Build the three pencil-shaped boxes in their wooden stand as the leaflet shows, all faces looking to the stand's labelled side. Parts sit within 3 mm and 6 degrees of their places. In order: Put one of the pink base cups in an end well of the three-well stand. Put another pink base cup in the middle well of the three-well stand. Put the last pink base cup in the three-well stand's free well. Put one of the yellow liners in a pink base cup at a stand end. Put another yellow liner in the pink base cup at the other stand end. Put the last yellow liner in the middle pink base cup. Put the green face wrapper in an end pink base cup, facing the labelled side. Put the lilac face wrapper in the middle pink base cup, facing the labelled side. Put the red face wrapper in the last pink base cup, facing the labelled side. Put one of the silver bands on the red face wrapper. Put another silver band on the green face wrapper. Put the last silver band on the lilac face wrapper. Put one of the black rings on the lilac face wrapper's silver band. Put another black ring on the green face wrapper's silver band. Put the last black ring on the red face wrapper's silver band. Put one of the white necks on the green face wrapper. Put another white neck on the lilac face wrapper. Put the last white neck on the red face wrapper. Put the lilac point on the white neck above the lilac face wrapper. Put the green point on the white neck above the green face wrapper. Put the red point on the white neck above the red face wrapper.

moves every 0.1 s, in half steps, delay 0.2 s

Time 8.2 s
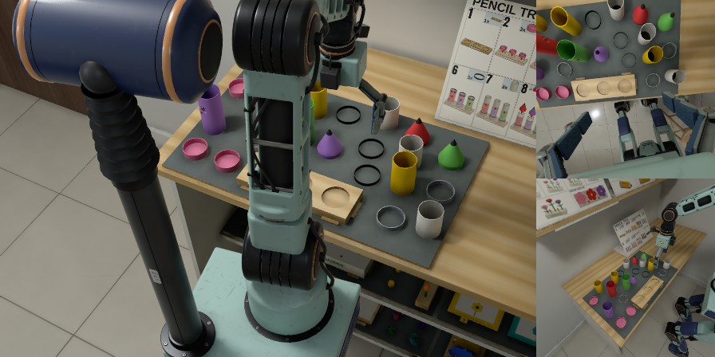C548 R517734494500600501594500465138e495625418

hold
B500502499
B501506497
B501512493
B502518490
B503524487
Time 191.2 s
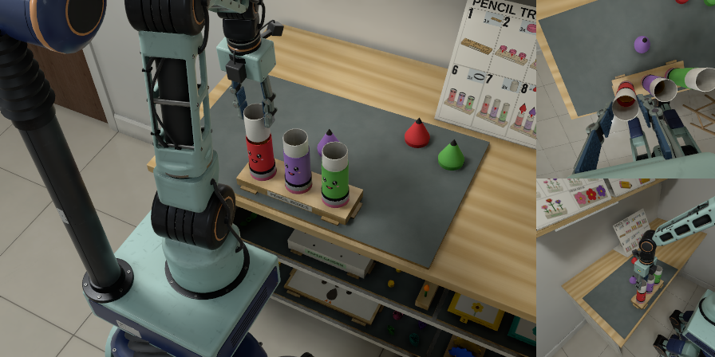C548 R476744515502600504587500450051e460625442

R500516500
R500522500
R500528500
R500528500
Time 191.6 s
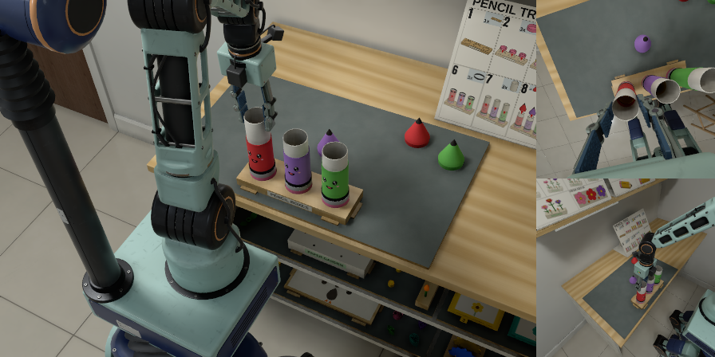C548 R476747515502600504587500450051e461625443

R500522500
R500514500
hold
hold
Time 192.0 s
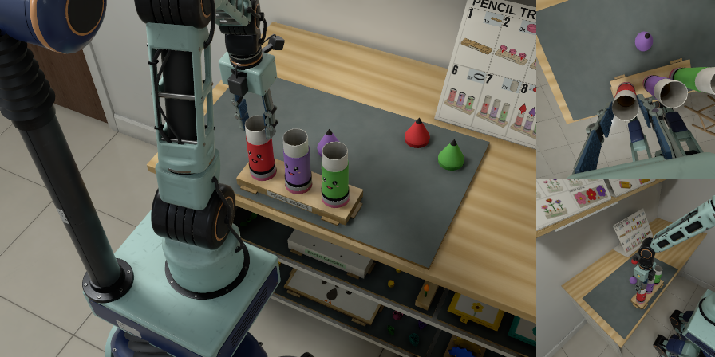C548 R476753515502600504587500450051e462626447

hold
hold
R500500500
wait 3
R500500500500500500513
hold
hold
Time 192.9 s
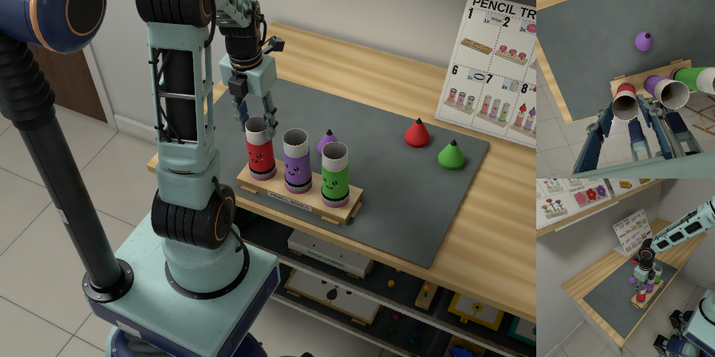C548 R476753515502600504587500450051e462626447

hold
R500496500
R500486500
R500470500
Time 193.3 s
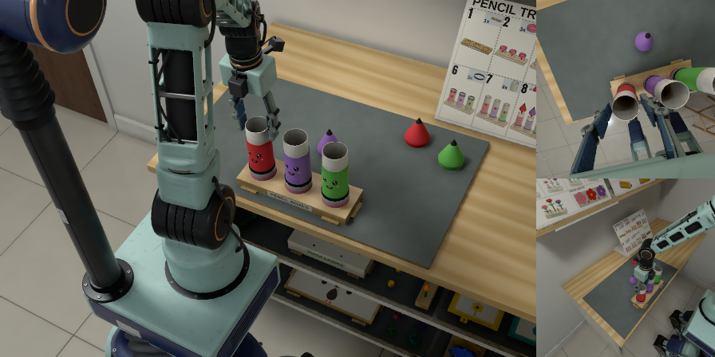C548 R476753515502600504587500450064e462626447

R503454501
R511454504500500500505
R526472512498500501500
R546490524496500502508
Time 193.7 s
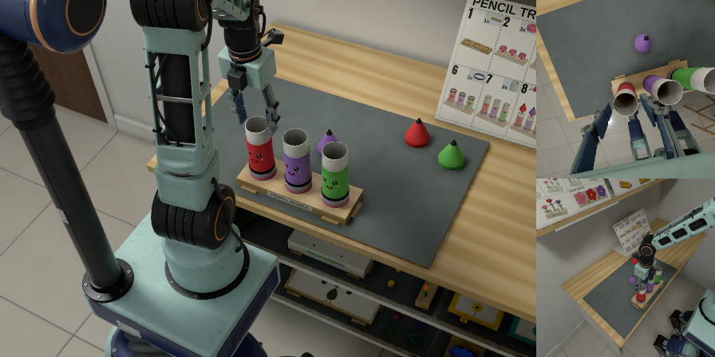C548 R477747515502600505587500450064e461625443

R567500536
R583502542498500501500
R591502544498500501500
R589512545498500501500
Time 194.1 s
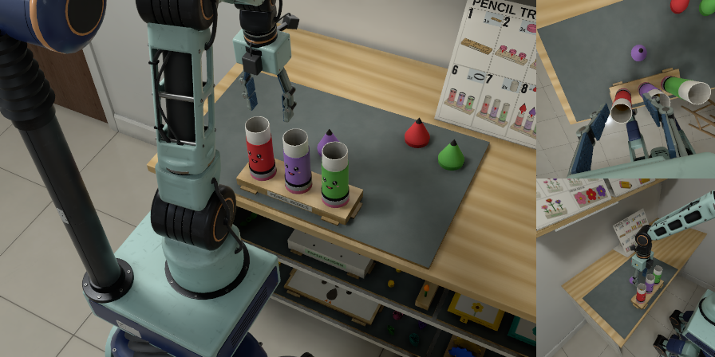C548 R486743520502600503587500450074e464626447

R585530541498500501500
R576550536498500501500
R560572531
R539578521
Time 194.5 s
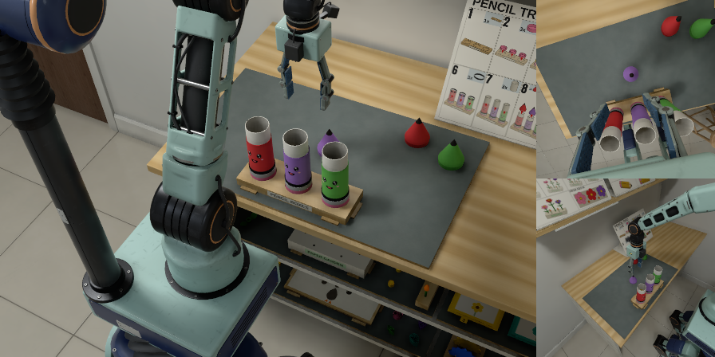C548 R505746529500600501587501451074e474632460

R521562510501500497500
R508544503
R500524500
R497512499
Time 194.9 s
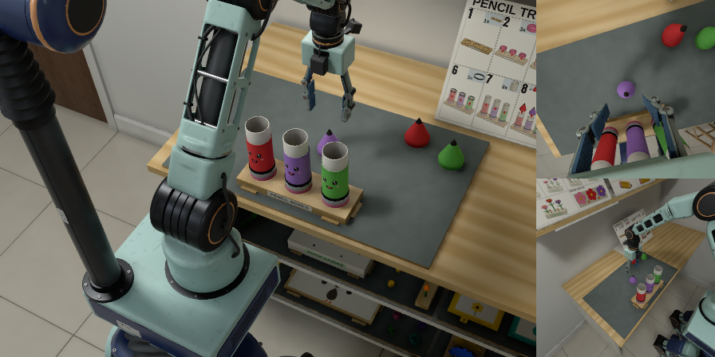C548 R515761534499600499587500451074e482640471

R498506501
hold
R500502500
hold
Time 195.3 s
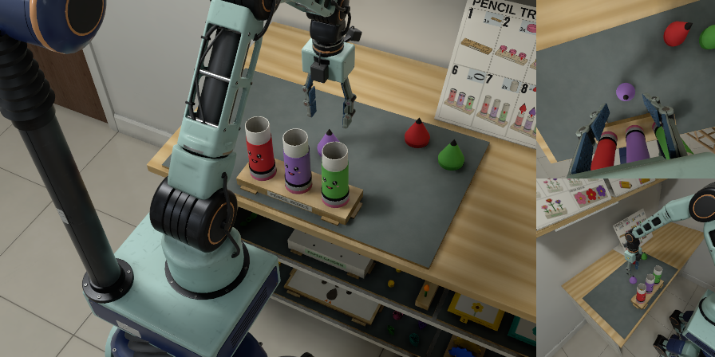C548 R515765534500600500587500451074e483641473

hold
R500510500
R500520500
R500538500
R500550500
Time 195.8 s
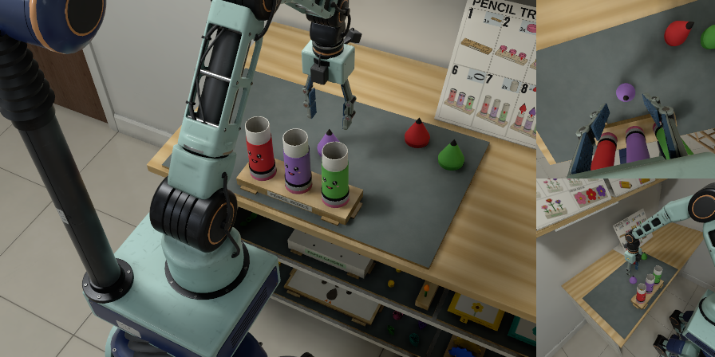C548 R515767534500600500587500451074e483642473

R499558498
R500556500
R500556500
R500554500
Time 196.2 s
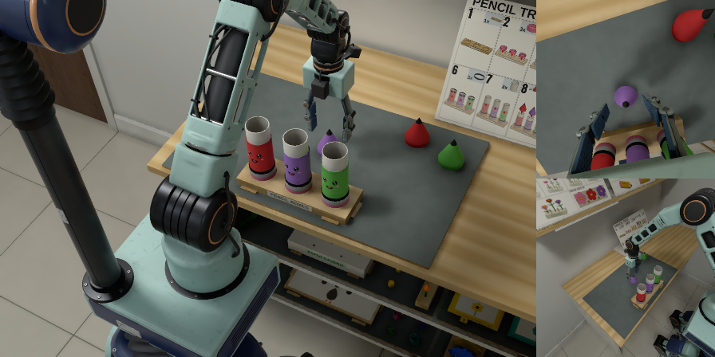C548 R515778534500600500587500451074e486646478

R499542498
R500528500
R500514500
hold
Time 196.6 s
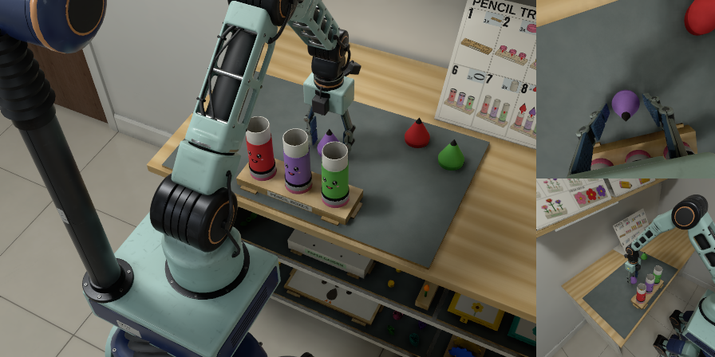C548 R515788534500600500587500451074e489652483

hold
R500500500500500500479
hold
hold
hold
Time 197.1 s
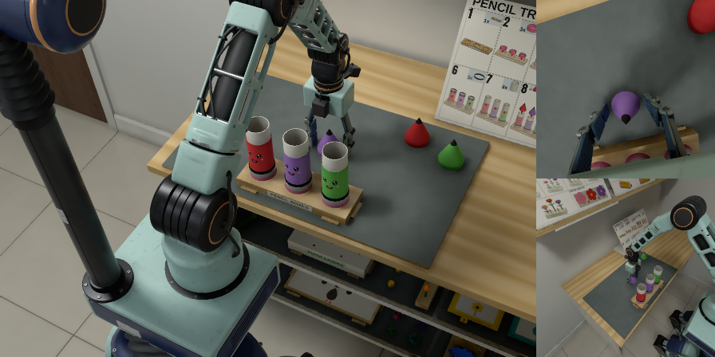C548 R515789534500600500587500451074e489653483

hold
hold
hold
hold
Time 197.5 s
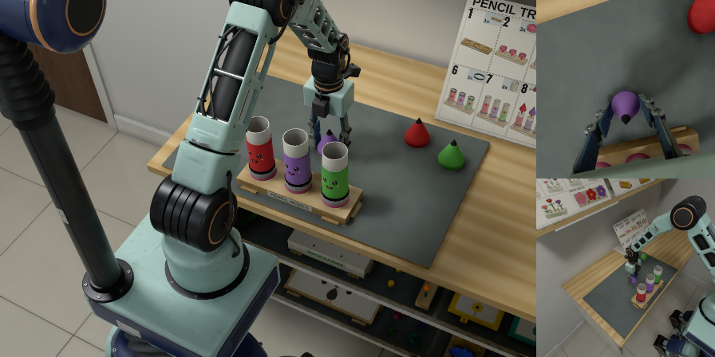C548 R515789534500600500587500451055e489653483

R500486500
R500468500
R500436500
R500410500
R500396500
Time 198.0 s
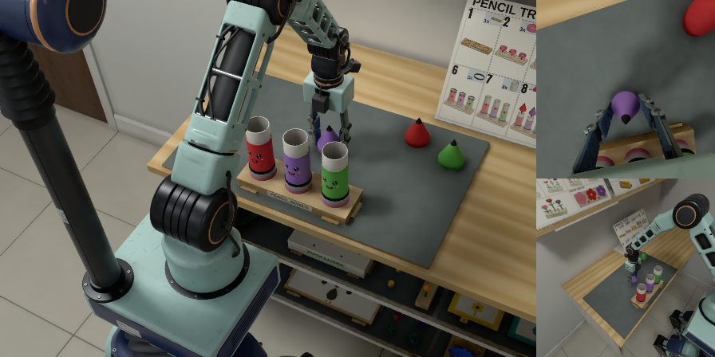C548 R515784534500600500587500451055e488651482

R500392500
R496394491
R488396481
R474404461
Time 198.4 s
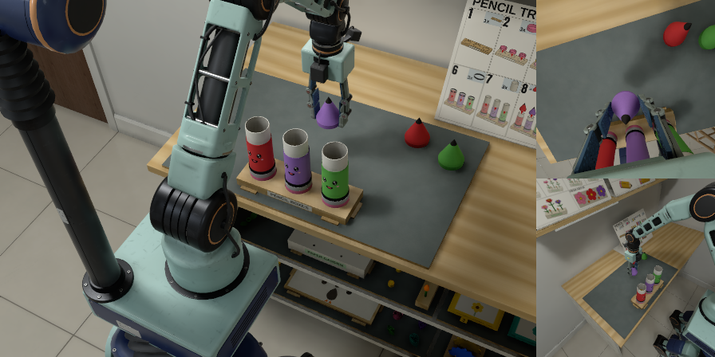C548 R515762534500600500587500451055e483641472

R463422443
R451444424
R447468415
R447486415
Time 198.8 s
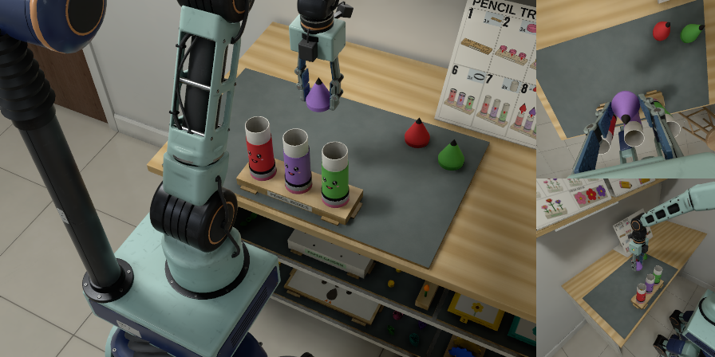C548 R509743524501600501587500451055e474631458

R453498427
R467504447
R480506470
R491510487
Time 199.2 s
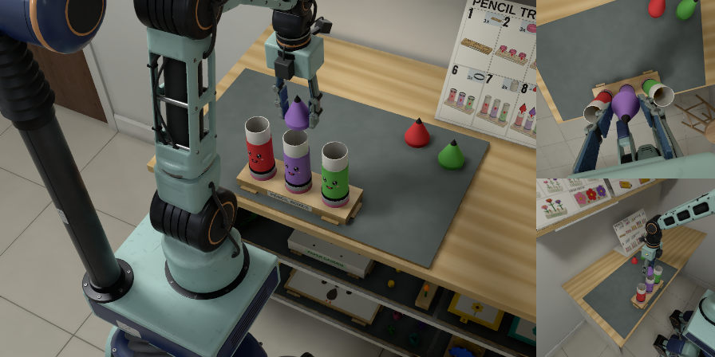C548 R498740507501600501587500451055e464625441

R498512496
R500510500
R500506500
hold
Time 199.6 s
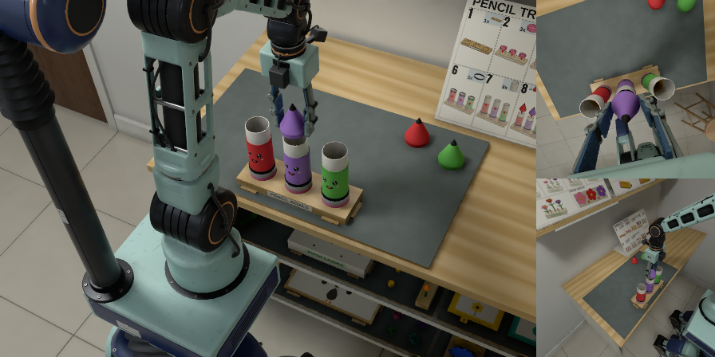C548 R496742505500600500587500451055e462624438

hold
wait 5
R500506500
R500510500
R500512500
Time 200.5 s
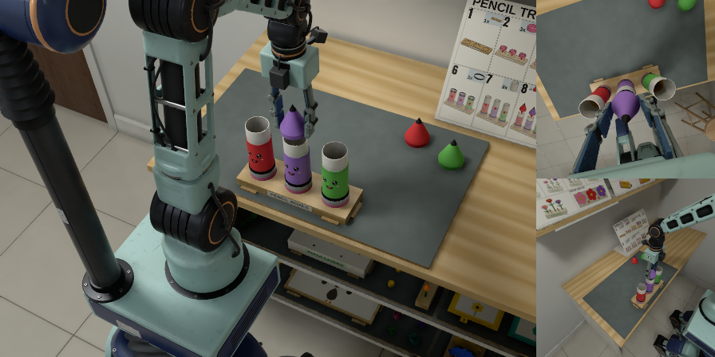C548 R496742505500600500587500451055e463624439

R502512499
R502512499
R501512502
R501512502
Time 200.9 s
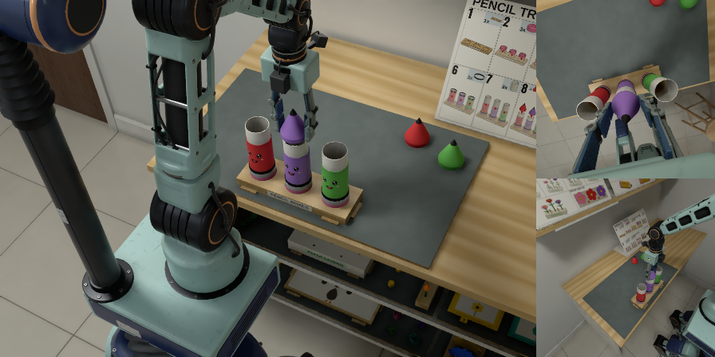C548 R496745504500600500587500451055e464625440

R500512500
R500512500
R500514500
R500514500
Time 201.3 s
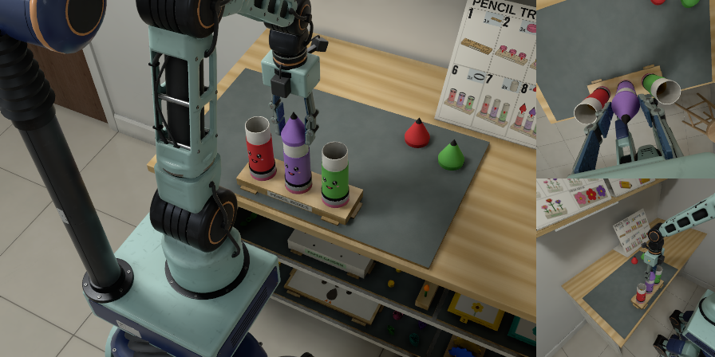C548 R496748505500600500587500451055e464625442

R500510500
hold
R500502500
hold
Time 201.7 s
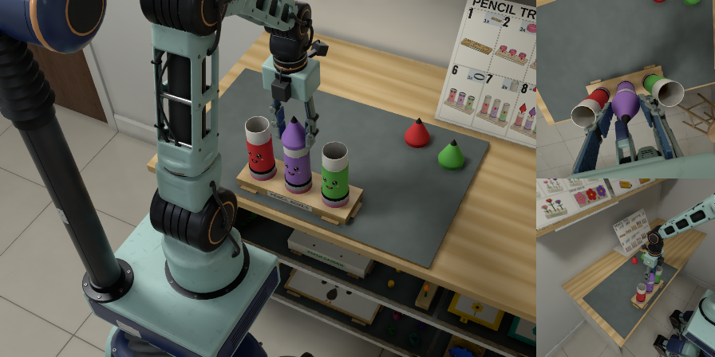C548 R496750505500600500587500451055e465626443

hold
R500502500498500501515
hold
R500502500500500500500
hold
R500492500
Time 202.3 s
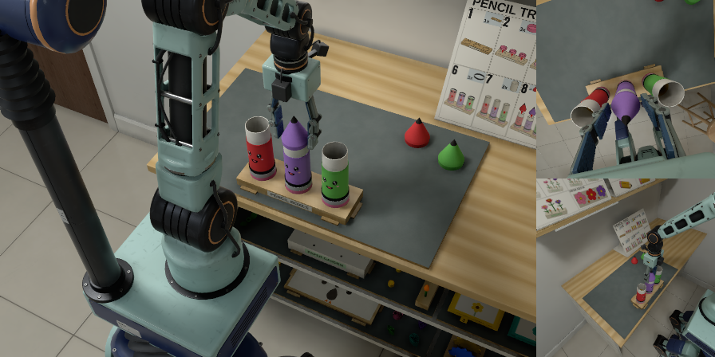C548 R496750505500600499587500451070e466626444

R500480500
R500456500
R503426501
R513406503500502500503
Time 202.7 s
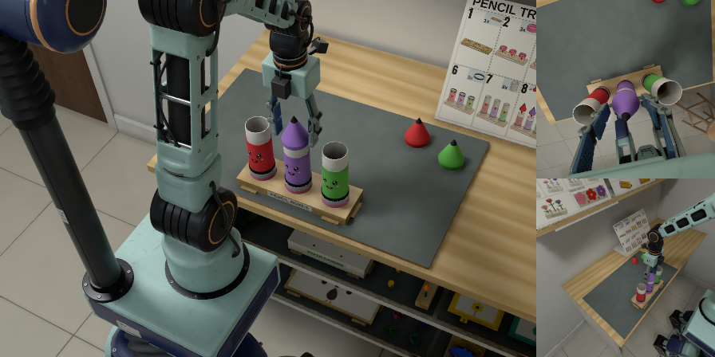C548 R496747505500600499587500451070e465625443

R527404505500506500500
R550426511498510501500
R578456517498514501500
R599480520500516500500
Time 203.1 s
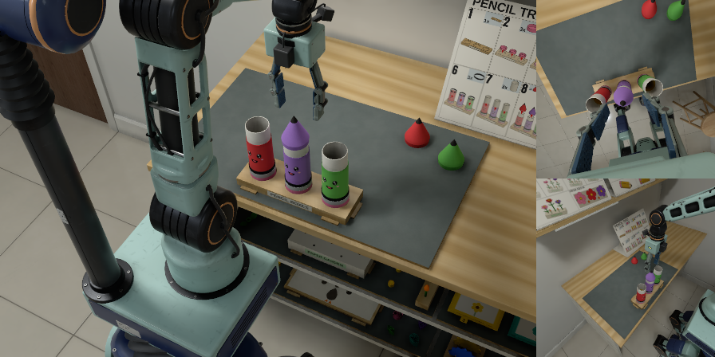C548 R500728505500600500585500448073e461624435

R606494521500518500500
R606500521500518500500
R609502522500520500500
R608504520501520497500
